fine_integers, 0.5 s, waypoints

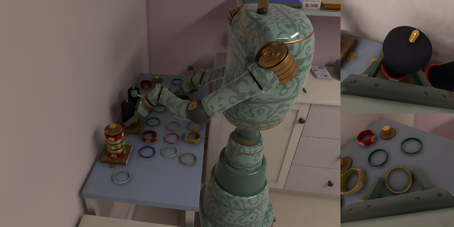R 295 -326 17, 45 -58 -68, -79 -61 1, 85. L 574 -42 47, 72 -8 -68, -13 -99 -2, 75. Base. Camera 452 1112 896, -5 -81 -58, -100 7 0
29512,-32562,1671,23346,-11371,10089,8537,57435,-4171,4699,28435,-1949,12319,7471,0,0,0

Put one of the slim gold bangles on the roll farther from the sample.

29442,-32566,1497,23350,-11368,10087,8537,57418,-4209,4011,28390,-2013,12307,6487,-3,1,0
